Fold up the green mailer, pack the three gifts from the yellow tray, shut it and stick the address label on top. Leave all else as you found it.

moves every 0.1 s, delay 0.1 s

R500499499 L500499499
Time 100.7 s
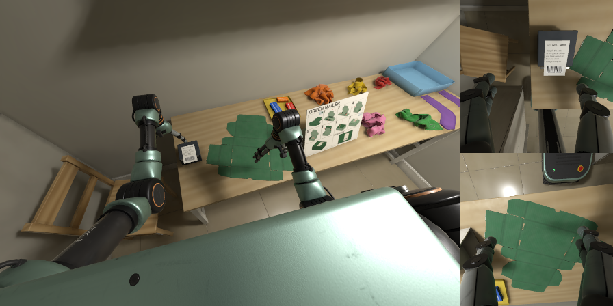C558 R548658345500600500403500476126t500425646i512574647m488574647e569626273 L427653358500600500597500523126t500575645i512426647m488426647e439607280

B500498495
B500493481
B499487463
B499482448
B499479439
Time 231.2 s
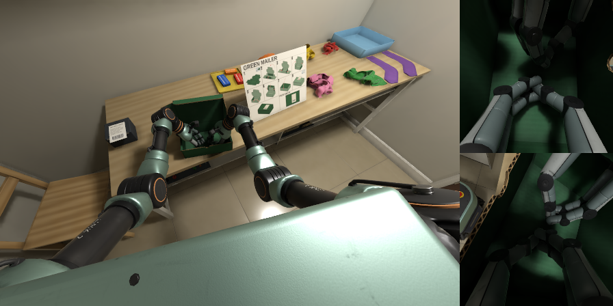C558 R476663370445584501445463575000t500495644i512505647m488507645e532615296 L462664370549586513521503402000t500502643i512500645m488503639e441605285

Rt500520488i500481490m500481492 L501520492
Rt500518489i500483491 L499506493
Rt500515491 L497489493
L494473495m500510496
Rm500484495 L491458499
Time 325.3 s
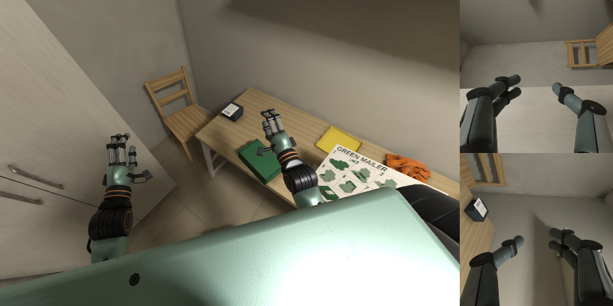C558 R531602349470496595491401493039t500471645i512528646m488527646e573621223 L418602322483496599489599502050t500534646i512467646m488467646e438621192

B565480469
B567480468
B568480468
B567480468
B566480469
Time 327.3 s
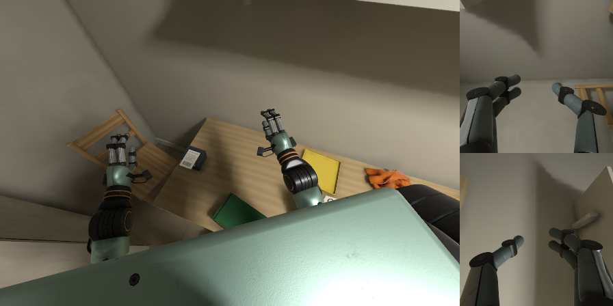C558 R531602349470497595491401494039t500471645i512528646m488527646e573621220 L418602322483496599489599502050t500534646i512467646m488467646e438621188

hold
hold
L499515502496501500500t500498500i500501500m500501500
L498532508491501500500t500495500i500505500m500504500
L498544513488502500500t500495500
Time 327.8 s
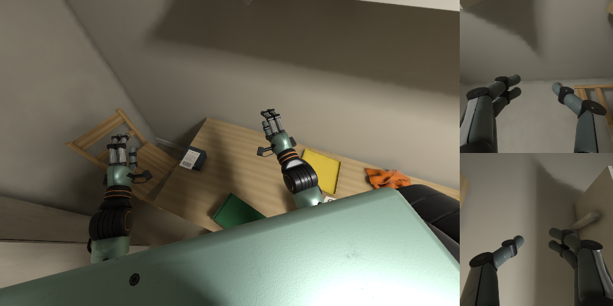C558 R531602349470496595491401494039t500471645i512528646m488527646e573621220 L417607323484501599489599498049t500533646i512467646m488468646e437622189

L499551516486503500500t500495500i500505500m500504500
L501554515486505500500t500495500i500505500m500504500
L503556514485506500500t500497499i500502500m500501500
L506556512485507499500t500492498i500506499m500506499
L509557511485509499500t500498500i500501500m500501500
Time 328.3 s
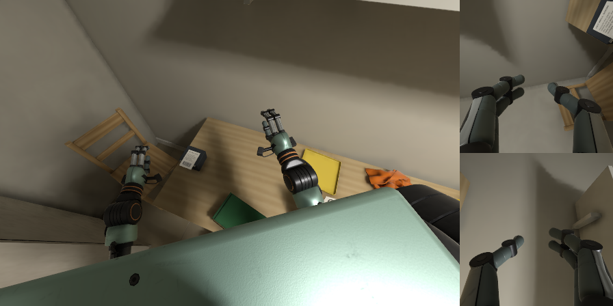C558 R531602349470497595491401494039t500471645i512528646m488527646e573621220 L418636331492526596488596473036t500526645i512474646m488473646e437626198

L511555509486510498500t500494499i500504499m500504499
L514556508486512497500t500503501i500499501m500500501
L518554507487514497500
L521551506489515496500
L522544504491515495500
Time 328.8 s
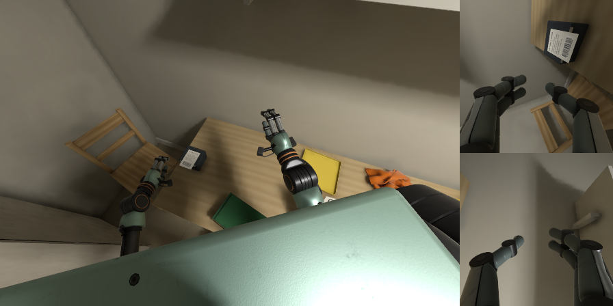C558 R531602349470497595491401494039t500471645i512528646m488527646e573621220 L426667336513548587484587454032t500525645i512475647m488475647e435629209

L521535503494514495500
L513519501497509497500
hold
L500499499
hold
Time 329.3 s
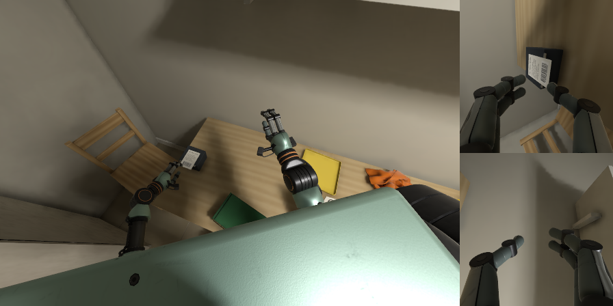C558 R531602349470497595491401494039t500471645i512528646m488527646e573621220 L434679337530553579481585451033t500526645i512475647m488475647e435630215

hold
hold
L501509502506501497500
L502520504511501495500
L500524505513500495500
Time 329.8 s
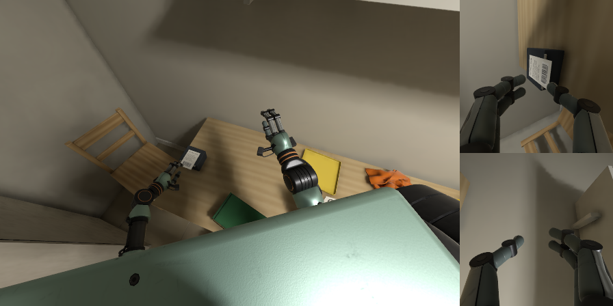C558 R531602349470497595491401494039t500471645i512528646m488527646e573621220 L434684338532545583484589457034t500526645i512475647m488475647e434630217

L500521505512500495500
L501521504512501495500
L501521505512501496500
L501519506512500496500
L502511510507500498500
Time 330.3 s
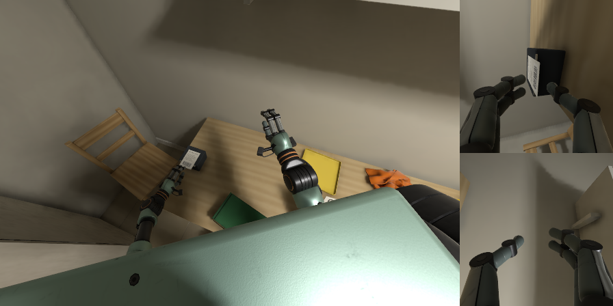C558 R531602349470497595491401494039t500471645i512528646m488527646e573621220 L434694341536525590491597476034t500526645i512475647m488475647e432630227

L505503514503500500500
L507500516
L507500515
L505499510
L502499503
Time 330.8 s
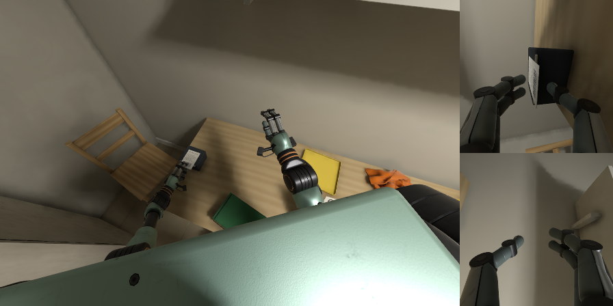C558 R531602349470497595491401494039t500471645i512528646m488527646e573621220 L437696349536520591492598481034t500526645i512475647m488475647e432628241

hold
Lt500497500i500504500m500504500
Lt500495500i500506500m500505500
Li500506500m500505500
Lt500495500i500506500m500505500
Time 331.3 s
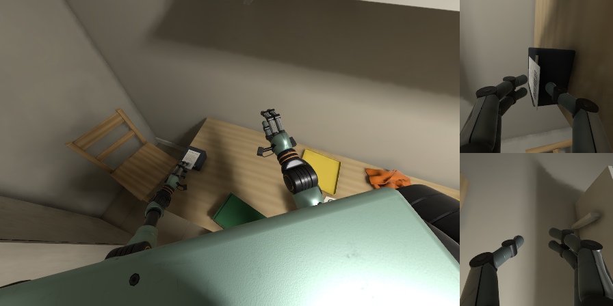C558 R531602349470497595491401494039t500471645i512528646m488527646e573621220 L437696349536521591492598481025t500522645i512480647m488479647e432628242

Lt500495500i500506500m500505500
Lt500495500i500506500m500505500
Lt500495500i500506500m500506500
Lt500495500i500506500m500506500
Lt500495500m500505500
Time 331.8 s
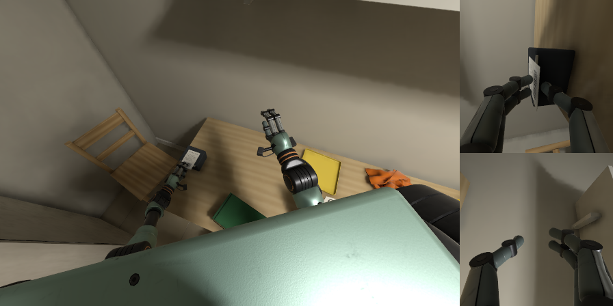C558 R531602349470497595491401494039t500471645i512528646m488527646e573621220 L437696349536521591492598481010t500514645i512488647m488487647e432628241

Lt500498499i500503499m500502499
Lt500494498i500506498m500506498
Lt500499501i500500499m500501500
Lt500500501i500499500
hold
hold
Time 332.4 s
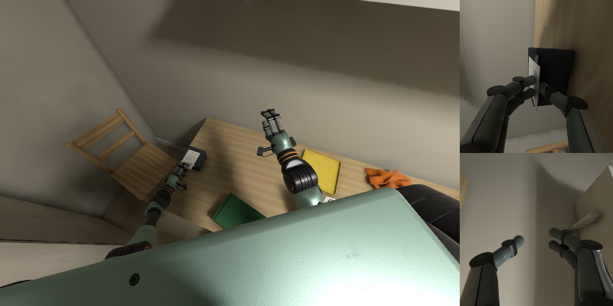C558 R531602349470497595491401494039t500471645i512528646m488527646e573621220 L437696349536521591492598481003t500511645i512491646m488491646e432628241

L500489499
L500479498
L498472494
L497469491
L496467490
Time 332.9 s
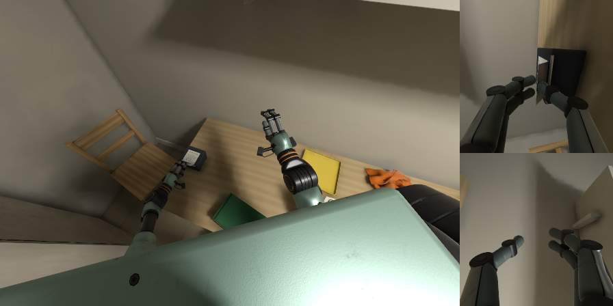C558 R531602349470497595491401494039t500471645i512528646m488527646e573621220 L436685347536521591492598480003t500511646i512491646m488490647e434630230

L494469489500499500500
L482480487499498500500
L467492484498496500500
L455496479497494501500
L450494476496493501500
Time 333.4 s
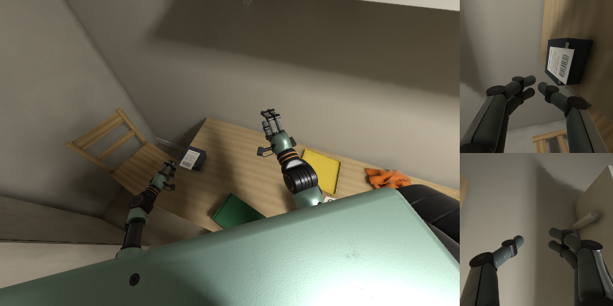C558 R531602349470497595491401494039t500471645i512528646m488527646e573621220 L423677340531525592492597476003t500511646i512491646m488490647e426629217

L453490476496493501500
L462489481497494501500
L479493489
hold
L501499500
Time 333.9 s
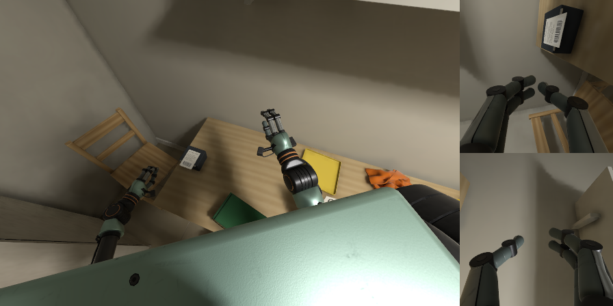C558 R531602349470497595491401494039t500471645i512528646m488527646e574621220 L407673332524530593493596471003t500511646i512491646m488490647e416625208

hold
L502501500t500504500i500495500m500496500
L506511500500502500500t500511500i500488500m500489500
L513521501501503500500
L522529505502504500500
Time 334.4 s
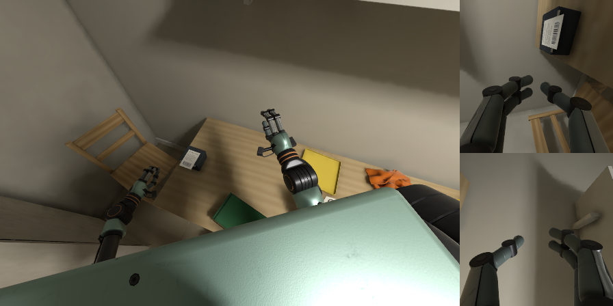C558 R531602349470497595491401494039t500471645i512528646m488527646e574621220 L410678332526529592493596472020t500519646i512482646m488483647e418626211

L530532509502505499500
L536529510503505499500
L538524510504505499500m500499500
L537519509504505499500
L531512508503504499500
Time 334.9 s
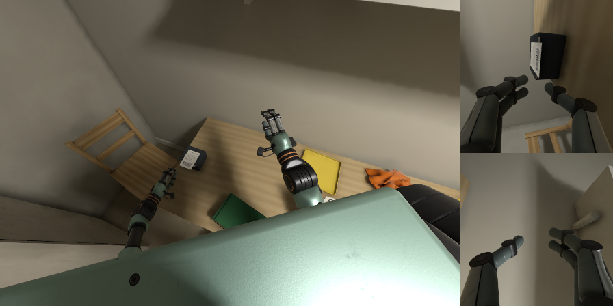C558 R531602349470497595491401494039t500471645i512528646m488527646e573621220 L428693338534522591492598479026t500522646i512479646m488479647e429629226

L521509508
L511506510
L506503514
L507501516
L507500517
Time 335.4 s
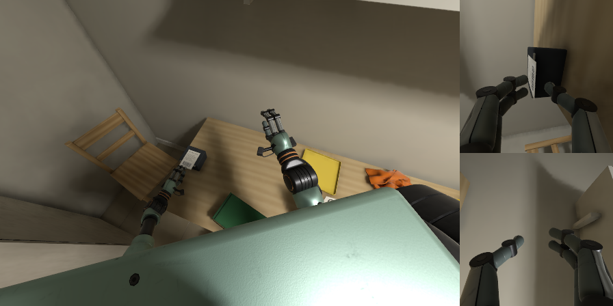C558 R531602349470497595491401494039t500471645i512528646m488527646e573621220 L435696344536521591492598481026t500522646i512479646m488479647e432629236

L507499516
L504499509
L501499502
hold
Lt500496500i500504500m500504500
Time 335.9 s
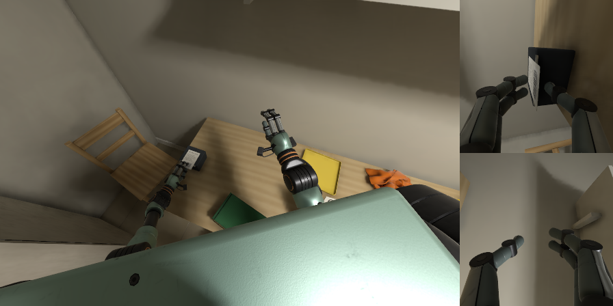C558 R531602349470497595491401494039t500471645i512528646m488527646e573621219 L437696349536521591492598480026t500522646i512479646m488479647e432628241

Lt500495500m500505500
Lt500495500i500504500m500505500
Lt500495500i500504500m500505500
Lt500495500i500504500m500505500
Lt500495500i500504500m500505500
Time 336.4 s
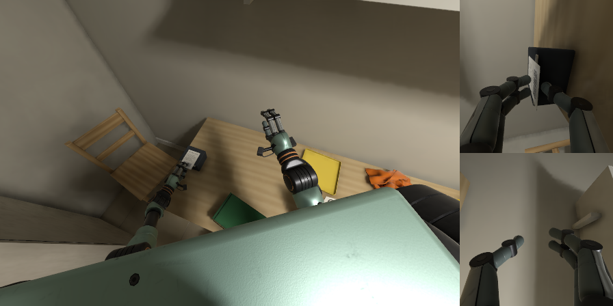C558 R531602349470497595491401494039t500471645i512528646m488527646e573621220 L437696349536521591492598480012t500515646i512485646m488486647e432628241

Lt500495500i500504500m500505500
Lt500495500i500504500m500505500
Lt500495500i500504500m500505500
Lt500495500i500505500m500506500
Li500505500
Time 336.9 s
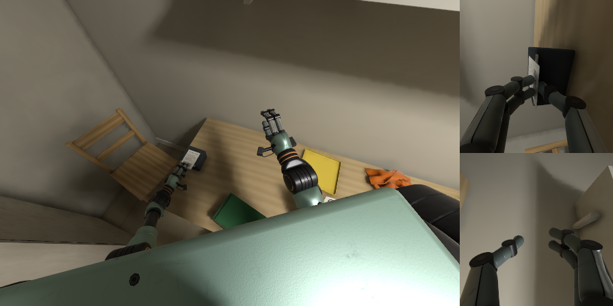C558 R531602349470497595491401494039t500471645i512528646m488527646e573621220 L437696349536521591492598480000t500508646i512490646m488492647e432628241

Li500505500m500501499
Lt500494498i500503499m500506498
Lt500485492i500509495m500513494
Lt500478487i500515492m500519491
Lt500476485i500518491m500521489
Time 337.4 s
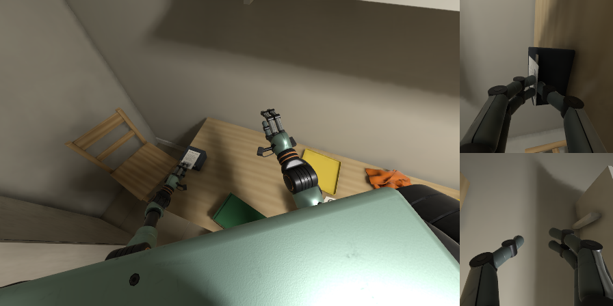C558 R531602349470497595491401494039t500471645i512528646m488527646e573621220 L437696349536521591492598481000t500506645i512493646m488493647e432628241

hold
L500499499
L500491499
L500481498t500478487
L498472494
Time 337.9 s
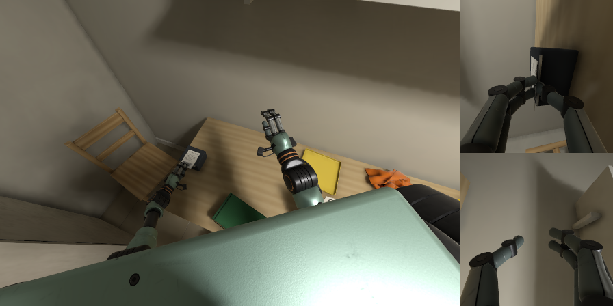C558 R531602349470497595491401494039t500471645i512528646m488527646e573621219 L437692349536521591492598480000t500505645i512493646m488494647e433629236

L496468490
L496467489
L494469489
L482480487499498500500
L468492485498495501500
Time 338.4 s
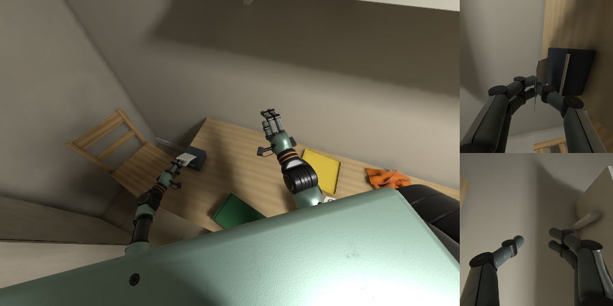C558 R531602349470497595491401494039t500471645i512528646m488527646e573621220 L432677344535523591492597479000t500505645i512493646m488494647e432630221

L456496480497494501500
L449494476496493501500
L453490476497494501500
L464489481498495501500
L479493489
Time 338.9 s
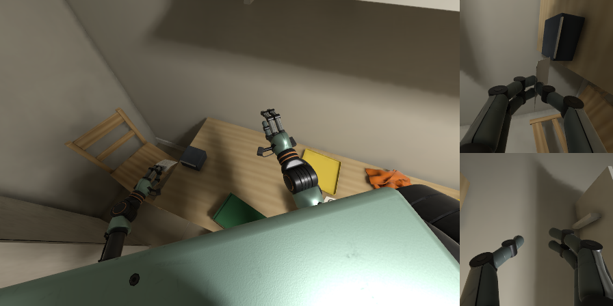C558 R531602349470497595491401494039t500471645i512528646m488527646e574621220 L409674333524529593493596472000t500505645i512493646m488494647e417625209

hold
hold
hold
hold
hold
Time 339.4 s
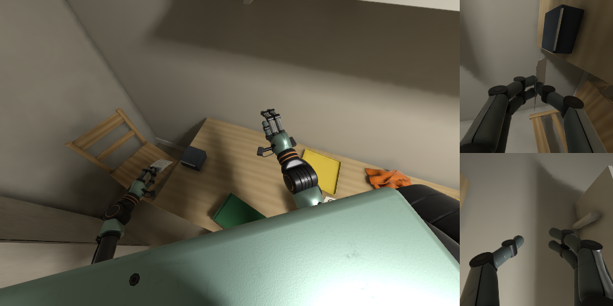C558 R531602349470497595491401494039t500471645i512528646m488527646e573621220 L407673332523529593493596472000t500505645i512493646m488494647e415625208

hold
B496498498
B488493493
B479488488
B471484483
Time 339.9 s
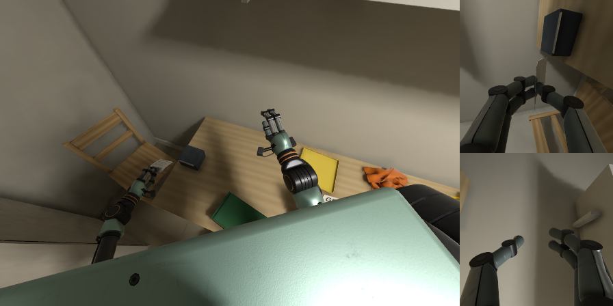C559 R532602348470497595491401494039t500471645i512528646m488527646e575621218 L408674331524529593493596472000t500505645i512493646m488494647e417624206

B464480479
B456476475
B451474472
B447472470
B443470467
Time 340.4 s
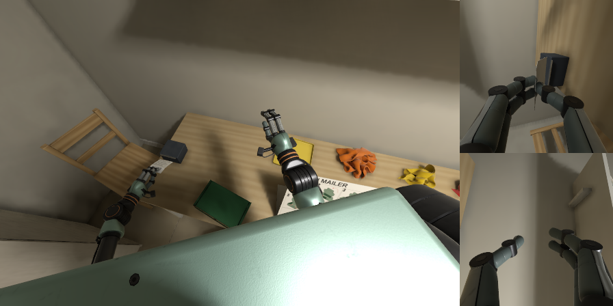C558 R531602349470497595491401494039t500471645i512528646m488527646e571621222 L407673332523529593493596472000t500505645i512493646m488494647e413624209

Li500518490 B439468465
B439468465
B438467465
B439468465
B444471468
